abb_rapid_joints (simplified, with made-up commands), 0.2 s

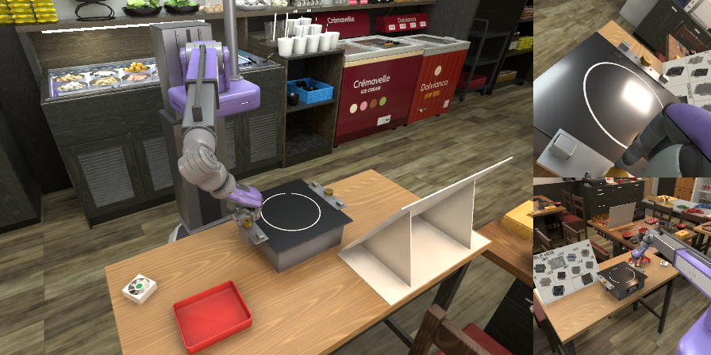R joints 27 85 239 35 -95 -107, 697 -213 117, 1 -1 -100, 17 98 -1, 4, tips 15 30 121, 15 66 123, 7 33 70, -7 29 65, -16 31 57. Torso joints 706. Base. Camera 1265 -534 668, -70 47 -54, 56 83 0
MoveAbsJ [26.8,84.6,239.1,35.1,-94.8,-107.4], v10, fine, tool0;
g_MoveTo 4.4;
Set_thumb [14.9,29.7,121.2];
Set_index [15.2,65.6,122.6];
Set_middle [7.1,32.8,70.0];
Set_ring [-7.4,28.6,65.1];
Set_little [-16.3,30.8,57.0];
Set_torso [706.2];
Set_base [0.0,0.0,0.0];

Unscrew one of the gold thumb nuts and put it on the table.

MoveAbsJ [24.4,84.9,284.0,28.5,-108.7,-127.5], v1000, fine, tool0;
g_MoveTo 0.0;
Set_thumb [15.7,41.8,117.3];
Set_index [17.1,52.2,119.8];
Set_middle [7.0,32.4,70.5];
Set_ring [-7.7,28.9,63.8];
Set_little [-15.7,30.8,57.6];
